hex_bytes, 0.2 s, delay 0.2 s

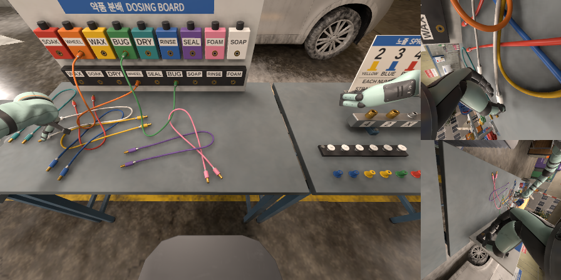R 347 254 321, 1 60 80, -94 27 -19, 0, tips 15 31 90, 16 48 92, 5 37 63. L -616 467 368, -60 72 -34, 25 -23 -94, 24, tips 13 -11 105, 16 -45 90, 3 -49 105. Base. Head 0 45. Camera 1330, 0 81 59, 100 0 0

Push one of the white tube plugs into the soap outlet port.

800800800800800800FFF8008008008008008008008008008077F6814800800800B57800800800800800800800800800800800800800800
